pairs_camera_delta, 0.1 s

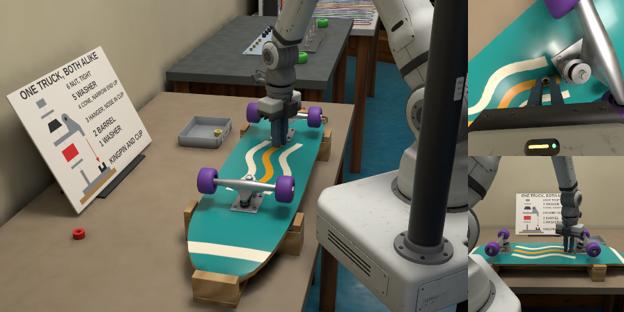R 114 -37 1440, 2 90 43, 71 -32 63, 13. Base. Camera 1489, -3 -90 -43

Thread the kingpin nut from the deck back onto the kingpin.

position x=+0 y=-22 z=-9 grip=-5 | base forward=+0 left=+0 turn_left=+0.0
